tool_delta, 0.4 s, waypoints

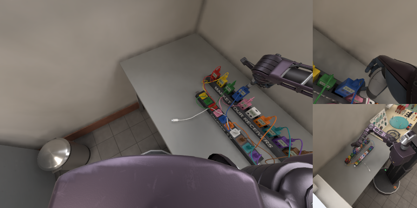R 442 468 334, 5 100 3, 92 -5 38, 14, tips 14 21 90, 14 58 91, 6 37 62, -8 34 56, -18 33 50. Base. Head 0 63. Camera 1434, 0 89 45, 100 0 0

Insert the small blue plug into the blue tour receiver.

R501500509500500500499t501500500i500500500m500500500r500500500l500500500 B500500500 E501500
